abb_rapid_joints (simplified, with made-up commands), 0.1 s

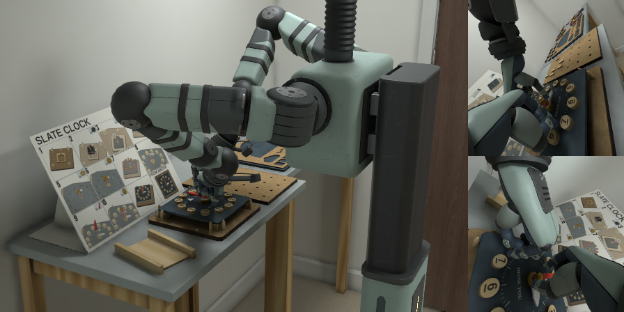R joints 113 18 42 125 21 31 -44, 405 -25 73, -1 0 -100, 73 68 -1, 7, tips 13 26 105, 14 53 106, 6 38 53, -8 35 48. L joints 98 28 42 135 -1 55 -73, 362 14 65, 16 -14 -98, -72 67 -21, 0, tips 18 -37 67, 16 -33 101, 5 -36 62, -8 -34 55. Torso joints 769. Base. Camera -424 1337 741, 45 -83 -34, -88 -48 0
T_ROB_R: MoveAbsJ [113.3,18.5,42.1,125.4,20.6,30.6,-43.9], v10, fine, tool0;
T_ROB_R: g_MoveTo 6.9;
T_ROB_R: Set_thumb [12.9,25.8,104.5];
T_ROB_R: Set_index [14.2,52.6,105.8];
T_ROB_R: Set_middle [5.6,37.9,53.0];
T_ROB_R: Set_ring [-8.3,34.7,47.9];
T_ROB_L: MoveAbsJ [98.3,28.0,41.6,135.4,-1.5,54.9,-73.4], v10, fine, tool0;
T_ROB_L: g_MoveTo 0.0;
T_ROB_L: Set_thumb [18.0,-37.2,67.3];
T_ROB_L: Set_index [15.9,-32.5,101.0];
T_ROB_L: Set_middle [4.7,-36.2,62.4];
T_ROB_L: Set_ring [-8.1,-33.9,55.2];
Set_torso [768.8];
Set_base [0.0,0.0,0.0];

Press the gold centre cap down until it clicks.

T_ROB_R: MoveAbsJ [113.1,18.4,42.0,125.2,20.5,30.6,-44.0], v10, fine, tool0;
T_ROB_R: g_MoveTo 14.2;
T_ROB_R: Set_thumb [13.0,19.6,104.5];
T_ROB_R: Set_index [13.2,58.4,105.8];
T_ROB_R: Set_middle [5.5,35.9,59.0];
T_ROB_R: Set_ring [-8.3,33.7,52.9];
T_ROB_L: MoveAbsJ [104.9,30.8,41.6,137.8,5.6,46.7,-70.0], v300, fine, tool0;
T_ROB_L: Set_thumb [18.0,-37.3,67.3];
T_ROB_L: Set_index [14.9,-39.5,104.0];
T_ROB_L: Set_ring [-8.2,-33.5,55.6];
Set_base [-0.1,0.0,0.0];
